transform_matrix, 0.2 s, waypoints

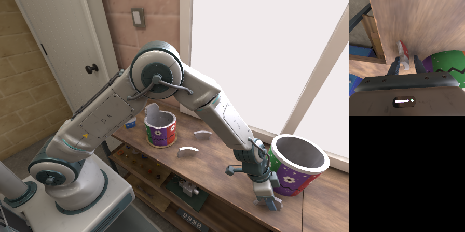R 425 -528 24, 7 -52 -85, 95 31 -11, 38. Camera 35 -432 579, 63 50 -60, 61 -80 -2
matrix: -0.318 0.945 0.071 0.425 0.799 0.307 -0.517 -0.528 -0.511 -0.108 -0.853 0.024; gripper: 0.038

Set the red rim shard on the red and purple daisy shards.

matrix: -0.318 0.945 0.071 0.425 0.799 0.307 -0.518 -0.529 -0.511 -0.108 -0.853 0.025; gripper: 0.000
